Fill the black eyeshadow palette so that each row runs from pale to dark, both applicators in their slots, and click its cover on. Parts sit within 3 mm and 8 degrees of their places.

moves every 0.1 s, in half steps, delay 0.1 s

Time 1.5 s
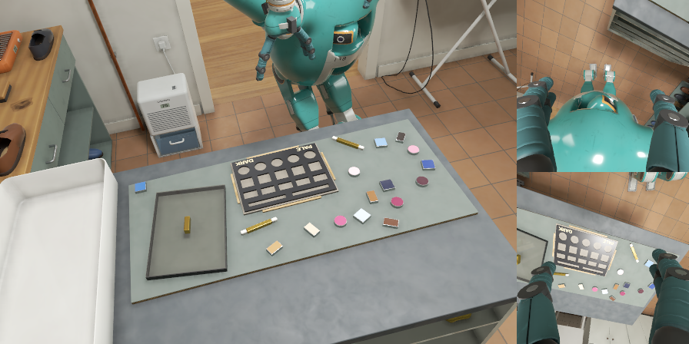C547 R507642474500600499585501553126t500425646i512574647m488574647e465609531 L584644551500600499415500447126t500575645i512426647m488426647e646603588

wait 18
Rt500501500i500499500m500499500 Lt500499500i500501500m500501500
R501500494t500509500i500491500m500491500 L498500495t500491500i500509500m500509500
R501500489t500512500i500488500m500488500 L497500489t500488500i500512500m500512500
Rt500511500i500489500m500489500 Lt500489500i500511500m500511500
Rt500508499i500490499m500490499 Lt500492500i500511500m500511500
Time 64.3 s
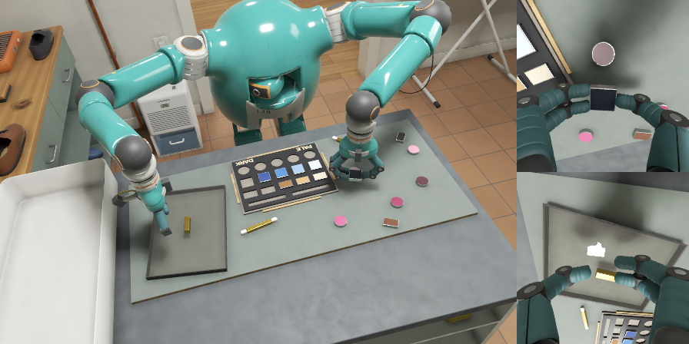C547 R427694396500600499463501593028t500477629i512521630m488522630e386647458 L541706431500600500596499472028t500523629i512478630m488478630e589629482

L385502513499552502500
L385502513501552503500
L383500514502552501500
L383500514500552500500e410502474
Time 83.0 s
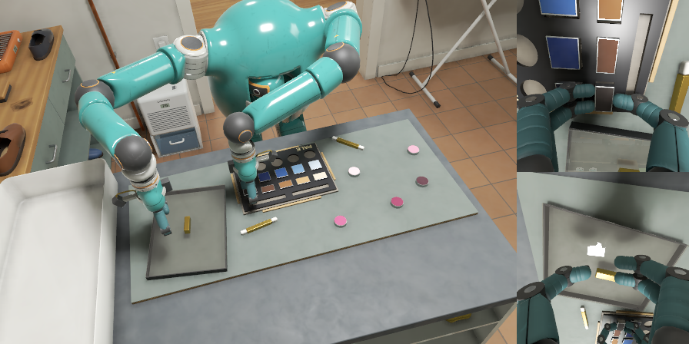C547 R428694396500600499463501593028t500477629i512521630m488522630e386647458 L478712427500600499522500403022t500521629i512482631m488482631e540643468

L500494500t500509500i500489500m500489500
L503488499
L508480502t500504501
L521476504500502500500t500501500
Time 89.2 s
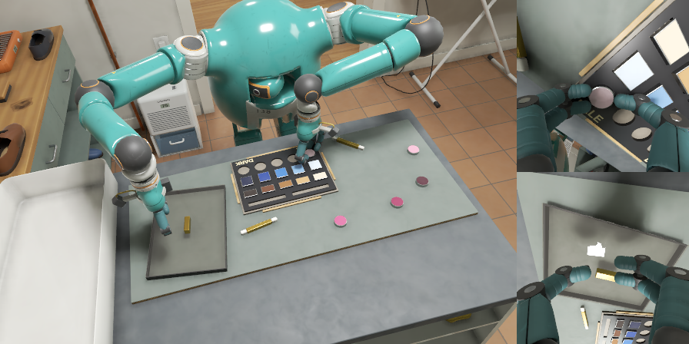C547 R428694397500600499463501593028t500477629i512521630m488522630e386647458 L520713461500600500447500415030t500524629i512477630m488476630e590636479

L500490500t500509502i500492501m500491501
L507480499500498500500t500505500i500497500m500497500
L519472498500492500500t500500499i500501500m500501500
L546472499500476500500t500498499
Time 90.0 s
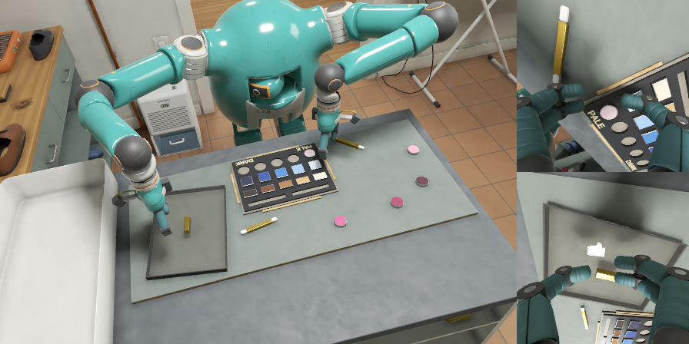C547 R428694396500600499463501593028t500477629i512521630m488522630e386647458 L538706460500600500481500402044t500531629i512470630m488470630e607633494

L621498497501426498500
L620500499501428498500
L618500498500428500500
L621502497500426500500
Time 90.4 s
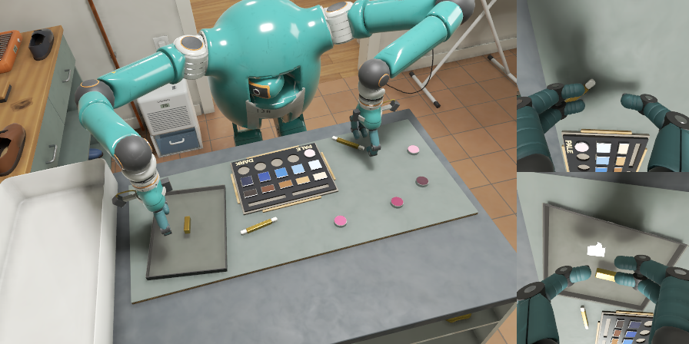C547 R428694396500600499463501593028t500477629i512521630m488522630e386647459 L565706460500600500535500407043t500531629i512471630m488470630e620634512

L616504497501428498500
L601512496501436498500
L578522497501446498500e514506534
L548526498499464497500e505502516
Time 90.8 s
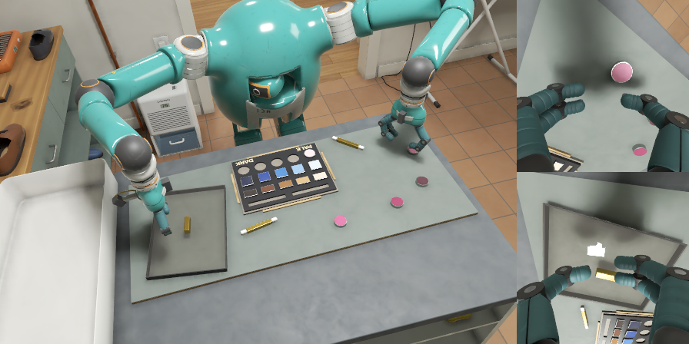C547 R428694397500600499463501593028t500477629i512521630m488522630e386647458 L588708460499600500577501436043t500531629i512471630m488470630e625637523

L519524498498482499500
L504514500500492500500
L502506501
hold
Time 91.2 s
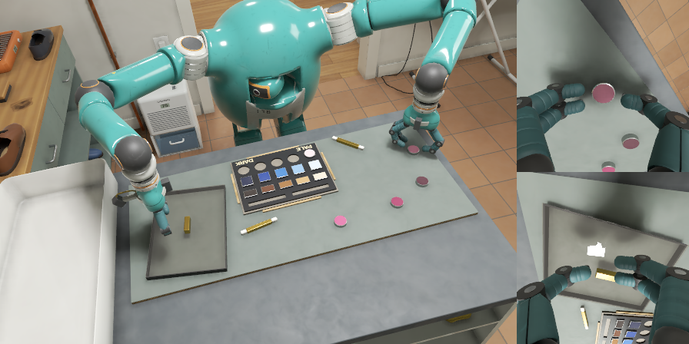C547 R428694397500600499463501593028t500477629i512521630m488522630e386647458 L592712459500600500585500447043t500531629i512471630m488470630e626637524

hold
L498516499t500495500i500504500m500504500
L500530500t500487500i500512500m500512500
L500526500i500512500m500512500
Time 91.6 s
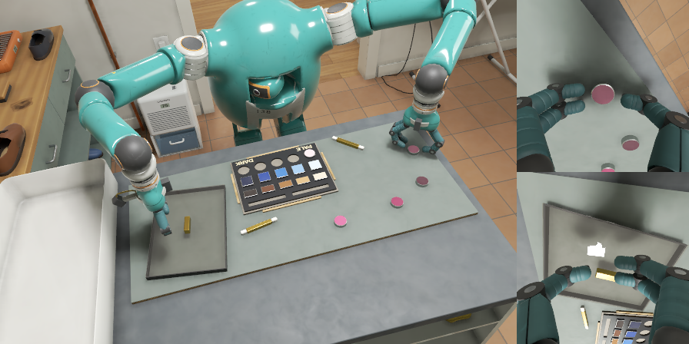C547 R427694397500600499463501593028t500477629i512521630m488522630e386647458 L592714459500600500585500447039t500528629i512472630m488472630e626638523

L500512500t500501500i500500499m500500499
Lt500502499i500499499m500499499
Lt500500498i500500499m500500499
Lt500498499i500502500m500502500
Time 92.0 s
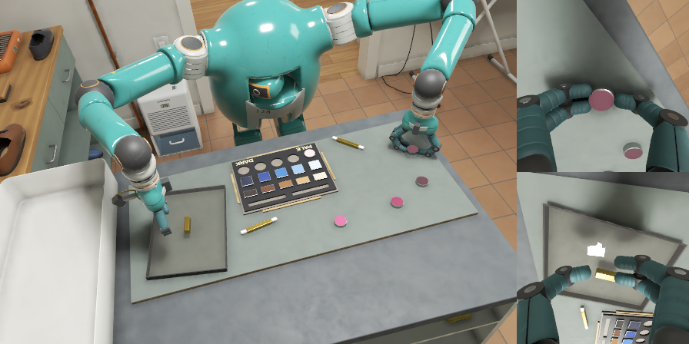C547 R427694397500600499463501593028t500477629i512521630m488522630e386647458 L592716459500600500585500447027t500522628i512478629m488478629e626638523

Lt500497500i500503500m500503500
Lt500497500
Li500503500m500503500
Lt500497500
hold
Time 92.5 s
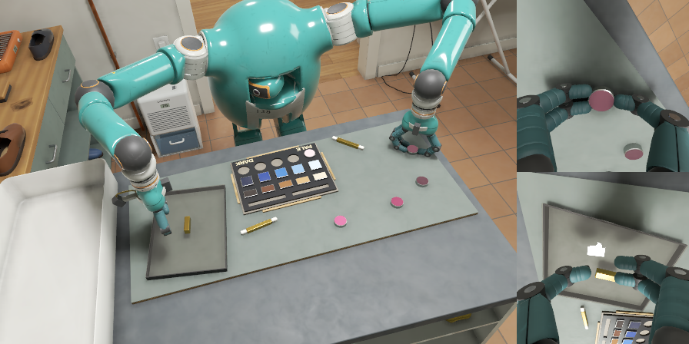C547 R427694397500600499463501593028t500477629i512521630m488522630e386647458 L592716459500600500585500447024t500521628i512479629m488479629e626638523

L503502499i500503500m500503500
L500488500
L493472501
L467456499t500496499i500504499m500504499
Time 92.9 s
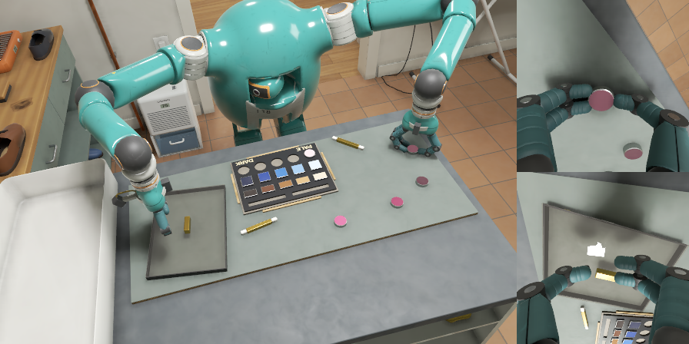C547 R428694396500600499463501593028t500477629i512521630m488522630e386648458 L592714459500600500585500447024t500521628i512480630m488479630e626638523

L437452499
L408466500
L388484499e469478442
L379494499e458476429
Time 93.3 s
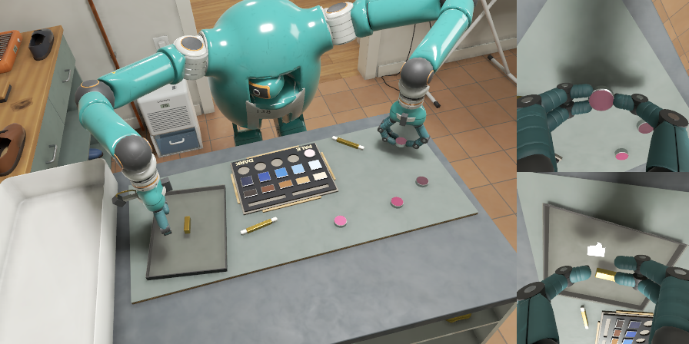C547 R428694397500600499463501593028t500477629i512521630m488522630e386647458 L577706459500600500585500447023t500520629i512480630m488480630e621634515

L379498499
L378500501
L381500500
L381500500
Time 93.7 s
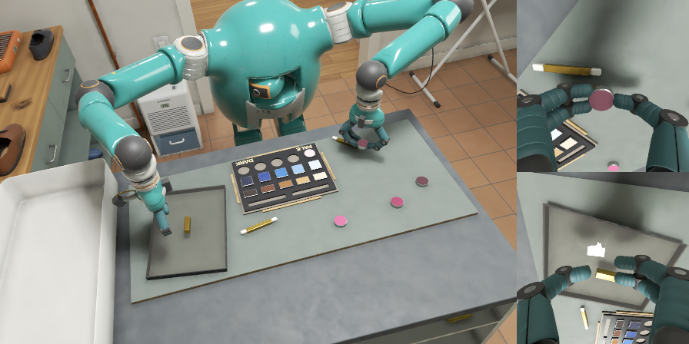C547 R428694396500600499463501593028t500477629i512521630m488522630e386647458 L550706459500600500585500447023t500520629i512480630m488480630e608631497

L381502500e418486428
L379502499497500501500
L383502501
L399508500
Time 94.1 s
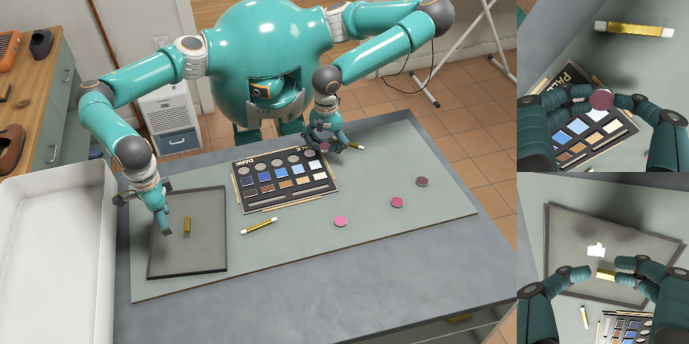C547 R428694396500600499463501593028t500477629i512521630m488522630e386647458 L524706458500600500585500447023t500520629i512480630m488480630e589628482

L419516501
L448522500
L478522500
L494514499
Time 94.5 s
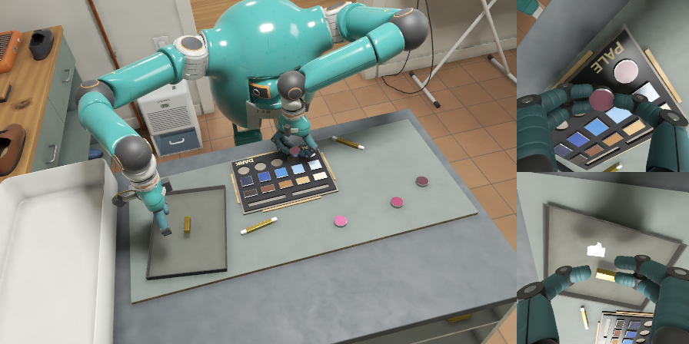C547 R427694396500600499463501593028t500477629i512521630m488522630e386647458 L509710458500600500585500447023t500520629i512480630m488480630e578631476

hold
hold
hold
L501506498
L501512498
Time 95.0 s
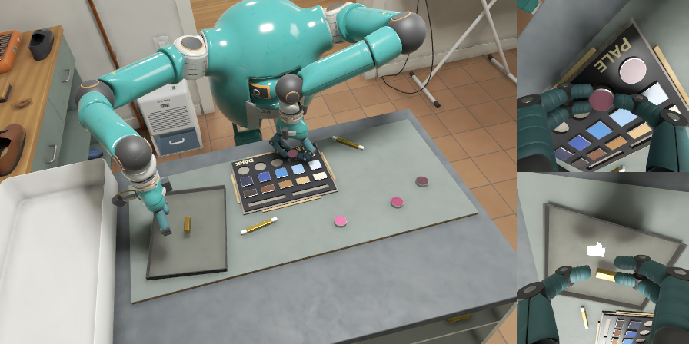C547 R428694397500600499463501593028t500477629i512521630m488522630e386647458 L508711458500600499585500447023t500520629i512480630m488480630e578631475

L501510498
L500506500
hold
hold
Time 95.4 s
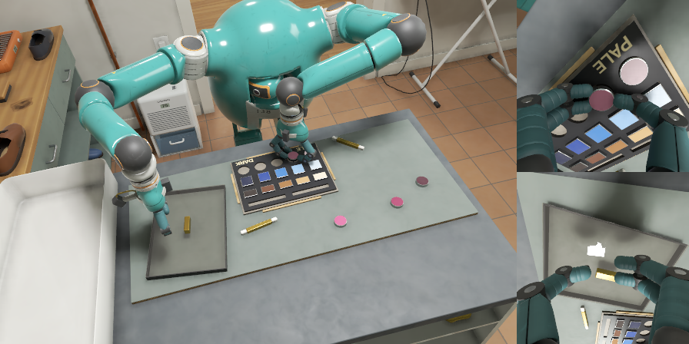C547 R428694396500600499463501593028t500477629i512521630m488522630e386647458 L508713458500600499585500447023t500520629i512480630m488480630e578632475

hold
Lt500498499i500502499m500502499
L500502500t500500501i500501500m500501500
Lt500502500i500498500m500498500
Lt500503500i500497500m500497500
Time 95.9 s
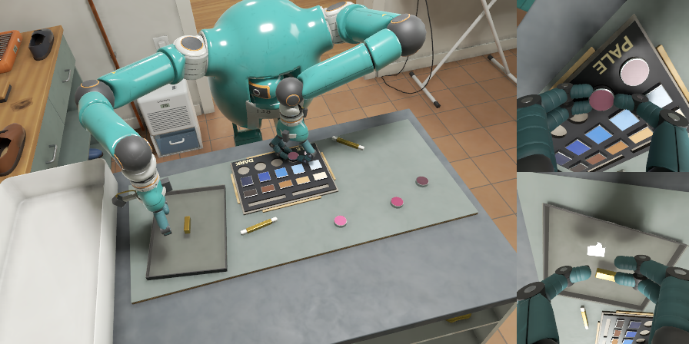C547 R428694397500600499463501593028t500477629i512521630m488522630e386647458 L508713458500600499585500447024t500521629i512480630m488479630e578632475

Lt500504500i500495500m500496500
Lt500508501i500492500m500492500
L502496501t500510502i500491501m500491501
L501490498t500509502i500491501m500491501
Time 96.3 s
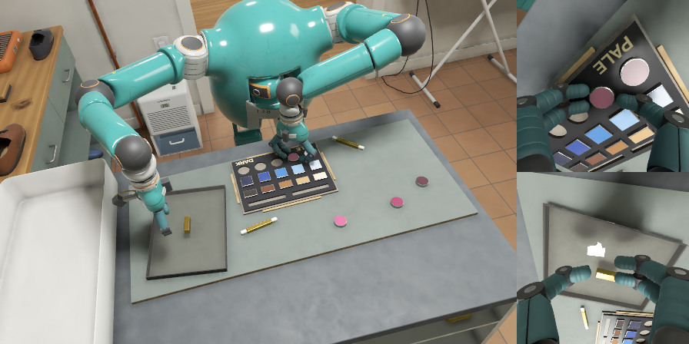C547 R428694397500600499463501593028t500477629i512521630m488522630e386647458 L509712458500600499585500447039t500528630i512473630m488472630e578632475

L504478493t500504500i500496501m500497501
L507470481t500500499i500500501
L520472456t500498499i500502500m500502500
L533480427e512502504
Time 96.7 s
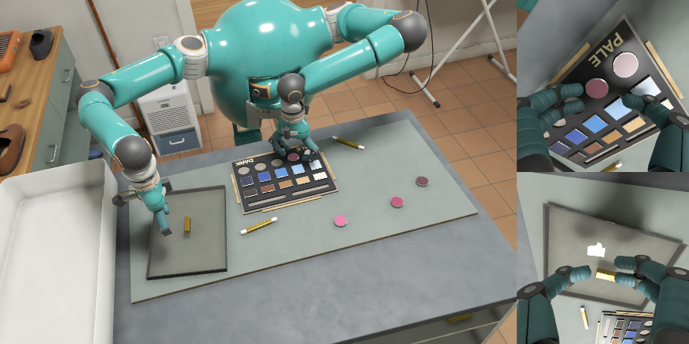C547 R427694397500600499463501593028t500477629i512521630m488522630e386647458 L511707453500600499585500447045t500532629i512470631m488469631e579631476

L542490405e507510499
L546496393
L549500390
L550498389500500500500
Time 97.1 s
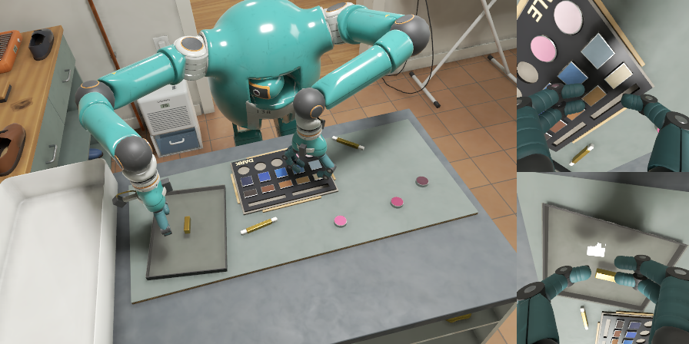C547 R428694396500600499463501593028t500477629i512521630m488522630e386648458 L521706431500600500585500447043t500531629i512470631m488470631e580635475

L548500390
L547504391
L540512404
L532520424
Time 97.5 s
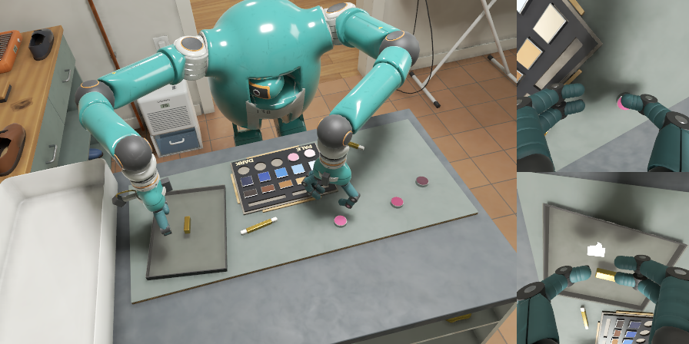C547 R428694396500600499463501593028t500477629i512521630m488522630e386648458 L531707408500600501585501447043t500531629i512470631m488470631e572642470

L519526454
L508526480
L503516495
L501504498
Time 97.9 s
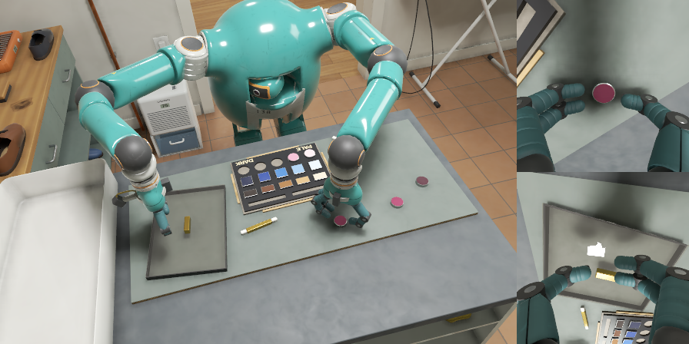C547 R428694396500600499463501593028t500477629i512521630m488522630e386648458 L534712402500600500585500447043t500531629i512470631m488470631e568647468

hold
hold
L498518499t500495500i500504500m500504500
L499532497t500487500i500512500m500512500
L501526498i500512500m500512500
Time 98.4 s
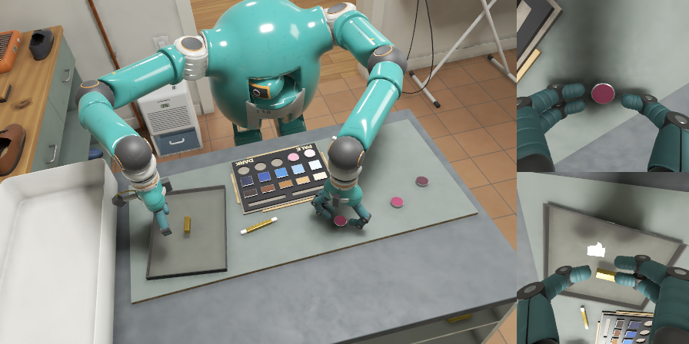C547 R428694397500600499463501593028t500477629i512521630m488522630e386648458 L534714402500600500585500447039t500528629i512472631m488472631e568649468

L501510498t500501500i500500499m500500499
Lt500501499i500499499m500499499
Lt500499498i500501499m500499499
Lt500497499m500502500
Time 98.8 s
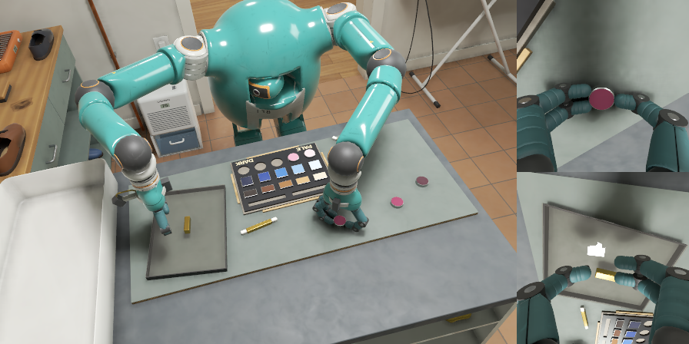C547 R427694397500600499463501593028t500477629i512521630m488522630e386648458 L534716401500600500585500447027t500522628i512478629m488478629e567649468

Lt500497499i500504500m500503500
Lt500497500m500503500
Li500504500m500503500
hold
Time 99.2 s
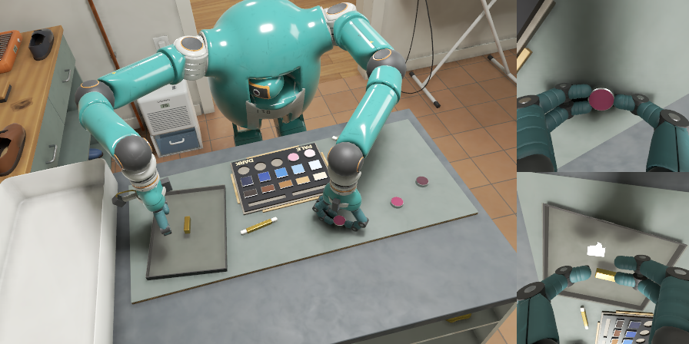C547 R427694397500600499463501593028t500477629i512521630m488522630e386648458 L534716401500600500585500447024t500521628i512479629m488480629e567649468

hold
L502490501t500496499
L497474505i500504499m500503499
L484456523
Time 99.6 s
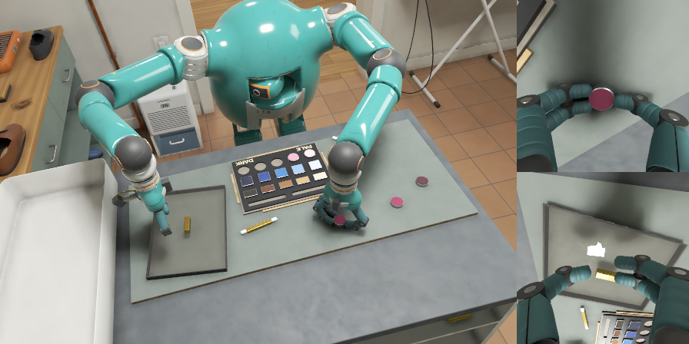C547 R428694396500600499463501593028t500477629i512521630m488522630e386648458 L534714402500600500585500447024t500520629i512479630m488480630e568648468

L470452545
L454462568
L441480584e521458515
L435494592
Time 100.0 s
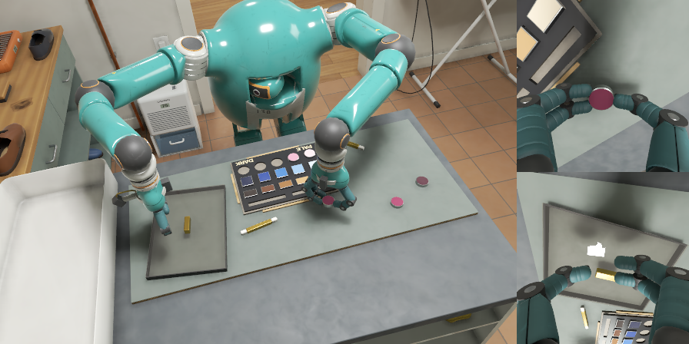C547 R428694397500600499463501593028t500477629i512521630m488522630e386647458 L524706415500600499585499447024t500520629i512479630m488480630e573639471

L436498595
L436502595
L434500594
L436502595
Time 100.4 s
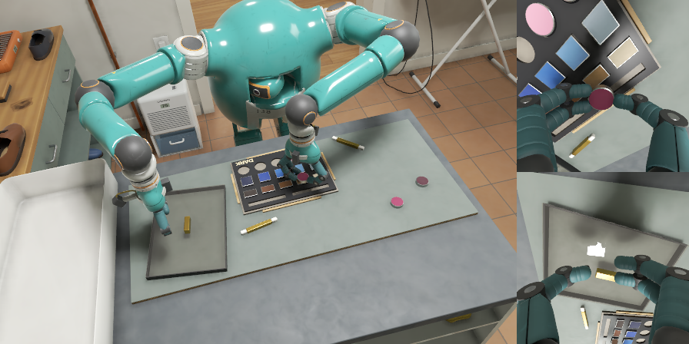C547 R428694396500600499463501593028t500477629i512521630m488522630e386647458 L510706436500600499585500447024t500520629i512479630m488480630e573633473

L438504590
L447510576
L457516561
L475520536
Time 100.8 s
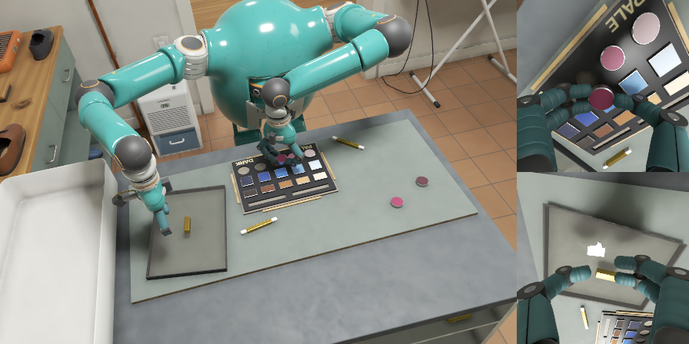C547 R428694397500600499463501593028t500477629i512521630m488522630e386647458 L498708453500600499585500447024t500520629i512479630m488480630e568631473

L488522514
L497514505
hold
L500500500
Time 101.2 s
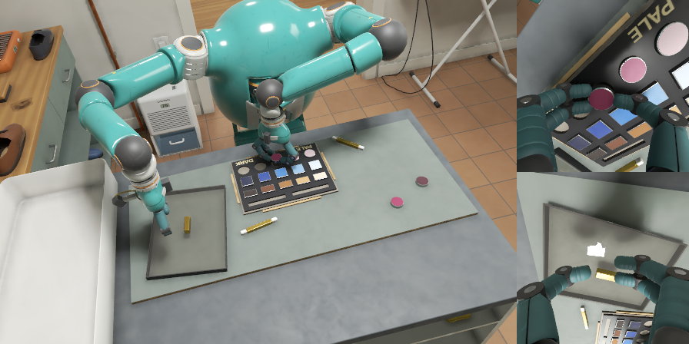C547 R428694396500600499463501593028t500477629i512521630m488522630e386647458 L496710455500600500585500447024t500520629i512479630m488480630e566632472

hold
L501502498
L501506498
L501510498
L499510497
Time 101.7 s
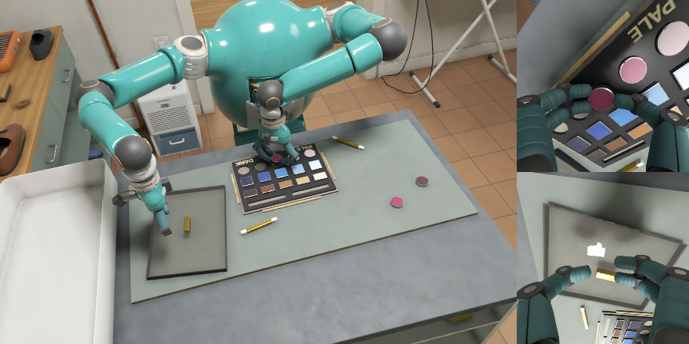C547 R428694397500600499463501593028t500477629i512521630m488522630e386647458 L497712455499600500585500447024t500520629i512479630m488480630e566633472

hold
L500502500
hold
hold
hold
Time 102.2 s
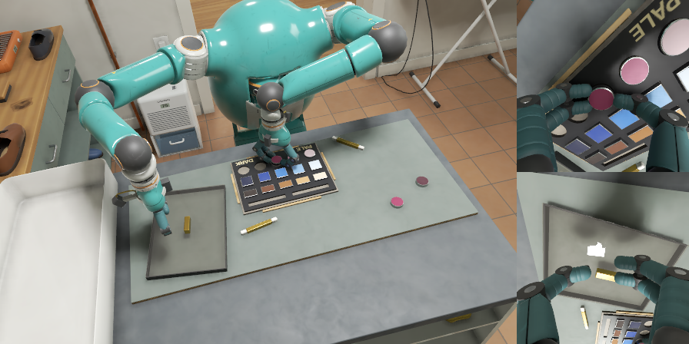C547 R428694396500600499463501593028t500477629i512521630m488522630e386647458 L497713455499600500585500447024t500520629i512479630m488480630e566633471

L500500500t500498499i500503499m500502499
L500502500t500499500i500501500m500501500
Lt500502500i500498500m500498500
Lt500503500i500497500m500497500
Lt500504500i500495500m500495500
L500500500t500509501i500492500m500493500
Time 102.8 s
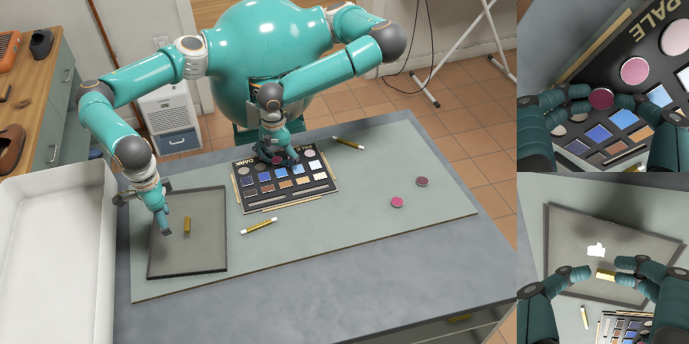C547 R428694397500600499463501593028t500477629i512521630m488522630e386647458 L497713455499600500585500447029t500523629i512477630m488477630e566633471

L500496500t500510502i500491501
L500488500t500507501i500492501m500495501
L506478496t500502500i500498501e507482508
L516472490i500501500
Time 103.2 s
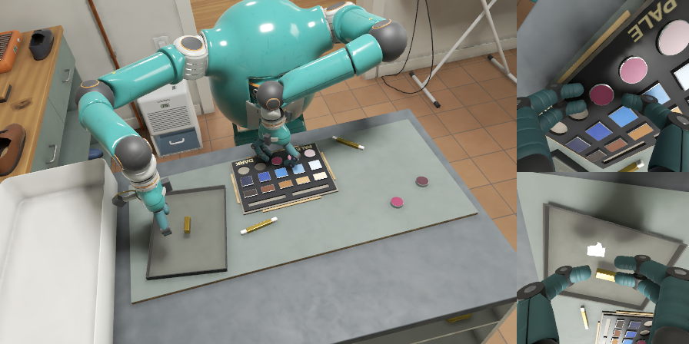C547 R428694396500600499463501593028t500477629i512521630m488522630e386648458 L497710455499600500585500447045t500532630i512468631m488471631e567631472

L540476478
L567480462
L590490452i500501500
L600496446
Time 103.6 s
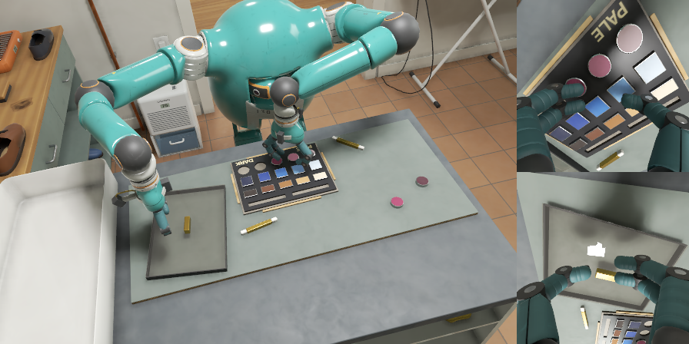C547 R428694396500600499463501593028t500477629i512521630m488522630e386648458 L510706448499600500585500447044t500531630i512470631m488471631e577631475

L604500441
L604500441
L604500441
L604500441
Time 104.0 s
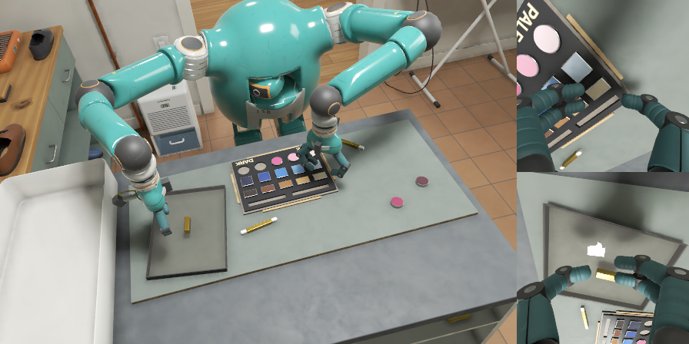C547 R428694397500600499463501593028t500477629i512521630m488522630e386648458 L533706435499600500585501447043t500531630i512470631m488471631e591634480

L604500441e534510517
L601500444e527510514
L602500442e520514508
L601504444e514518503
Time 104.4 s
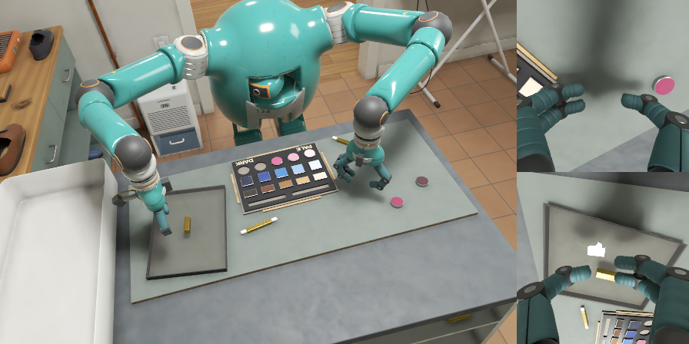C547 R428694397500600499463501593028t500477629i512521630m488522630e386647459 L556706422500600500585500447043t500531630i512470631m488471631e597637484

L587514453
L569520461
L540524475
L516526490
